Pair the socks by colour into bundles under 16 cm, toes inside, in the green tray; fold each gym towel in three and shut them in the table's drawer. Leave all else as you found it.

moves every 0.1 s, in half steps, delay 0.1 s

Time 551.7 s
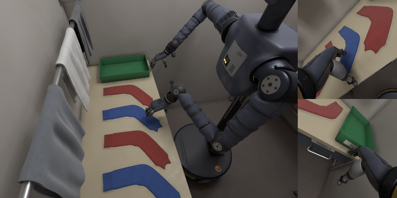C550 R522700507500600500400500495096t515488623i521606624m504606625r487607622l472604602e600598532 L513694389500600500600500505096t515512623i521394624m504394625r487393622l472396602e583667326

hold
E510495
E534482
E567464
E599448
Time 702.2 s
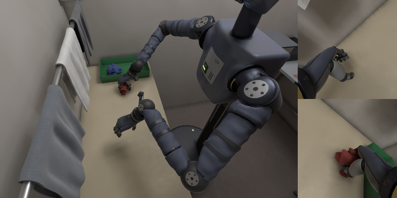C550 R458703447500600500400500491018t522534621i520577627m507557629r488566622l472587610e528619506 L471679351500600500599500510052t515487624i521420625m504420625r487419622l473417609e538638283

Ri500493498
Rm498478489
hold
hold
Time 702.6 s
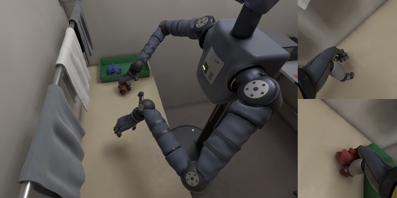C550 R458703447500600500400500491013t522536622i520572625m506558630r488556622l472587610e528619506 L471679351500600500599500510052t515487624i521420625m504420625r487419622l473417609e538638283

R500496500
R499488502
R499474502
R499458502t499528487
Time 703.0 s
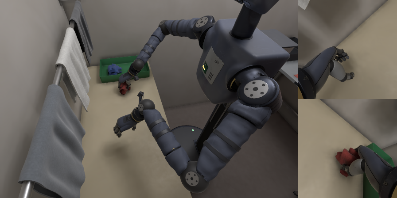C550 R458702447500600500400500491013t521538622i520573625m502558630r488556622l472587610e528618506 L471679351500600500599500510052t515487624i521420625m504420625r487419622l473417609e538638283

R500446506
R502442509i500493499
R502442513t499528486r500499500
R505444518
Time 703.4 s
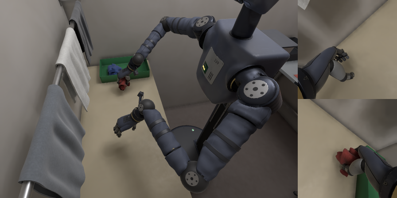C550 R458691449500600500400500491012t521538622i520573625m502558630r488556622l472587610e530613509 L471679351500600500599500510052t515487624i521420625m504420625r487419622l473417609e538638283

R506446523
R509450528
R510456530
R509464528
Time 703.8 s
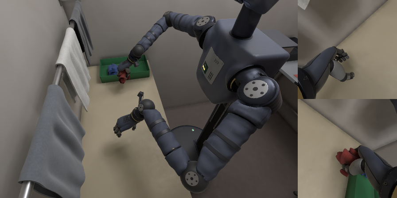C550 R459679453500600500400500491012t521539622i520574625m502558630r487556622l472587610e535607514 L471679351500600500599500510052t515487624i521420625m504420625r487419622l473417609e538638283

R505474518
R503486511
R500494506
hold
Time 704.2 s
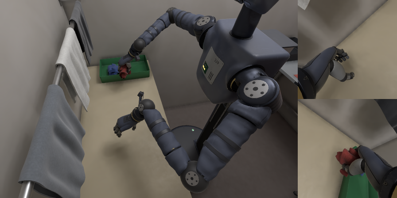C550 R461673458500600500400500491012t521539622i520573625m502558630r487556622l472587610e539603517 L471679351500600500599500510052t515487624i521420625m504420625r487419622l473417609e538638283

hold
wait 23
R502498507
R505498518502502501500
R507498533
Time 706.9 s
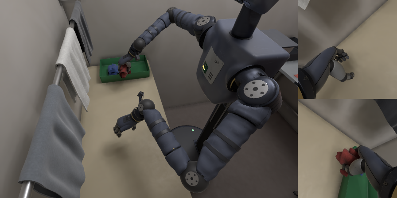C550 R461673459500600500400500491012t521539622i520573625m502558630r487556622l472587610e540603517 L471679351500600500599500510052t515487624i521420625m504420625r487419622l473417609e538638283

R511496547500502500500
R514496560
R514496568500502500500
R514496568
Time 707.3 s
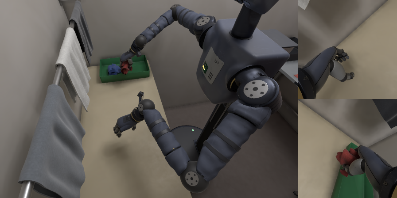C550 R463672469500600500400500492012t521539622i520574625m502558630r487556622l472587610e547599520 L471679351500600500599500510052t515487624i521420625m504420625r487419622l473417609e538638283

R514498568500502500500
R515498569500504500500
R517498570
R518500568
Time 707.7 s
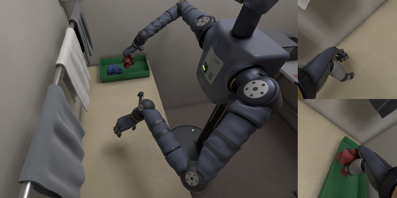C550 R466672484500600500400500494012t521539622i520574625m502558630r487556622l472587610e556594523 L471679351500600500599500510052t515487624i521420625m504420625r487419622l473417609e538638283

R516506567500502500500
R516524561
R513542549
R508556531
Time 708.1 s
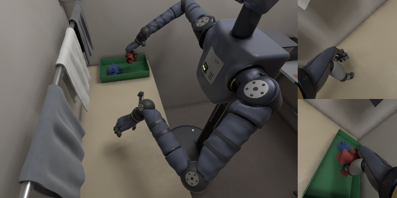C550 R470674499500600500400500494012t521539622i520574625m502558630r487556622l472587610e562590524 L471679351500600500599500510052t515487624i521420625m504420625r487419622l473417609e538638283

R506566516
R502568507
R500568500
R501562498
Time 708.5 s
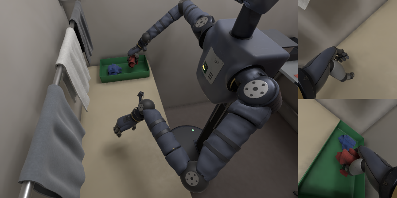C550 R471688504500600500400500494012t521539622i520574625m502558630r487556622l472587610e558593523 L471679351500600500599500510052t515487624i521420625m504420625r487419622l473417609e538638283

R502552501
R500536500
R500522500
R498508499
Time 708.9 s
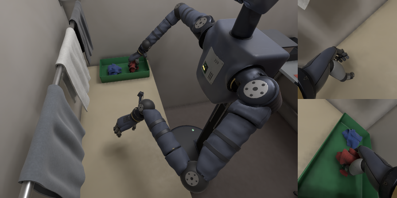C550 R471700504500600500400500494012t521539622i520574625m502558630r487556622l472587610e553599522 L471679351500600500599500510052t515487624i521420625m504420625r487419622l473417609e538638283

hold
R500500500
hold
Rt498527486m503478489
Rt496513495i501500500m501493495r499509502l501503499
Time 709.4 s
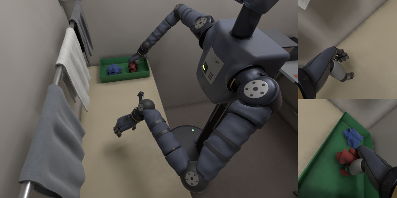C550 R471701503500600500400500494012t521539622i520574625m502558630r487556622l472587610e552600521 L471679351500600500599500510052t515487624i521420625m504420625r487419622l473417609e538638283

Rt495482504i501514502m501520499r498524503l501506498
Rt495462503i501521501m502536496r498534501l500510496
Rt496457500i501521499m503532496r499531498
Rt498469497i500512498l500506498
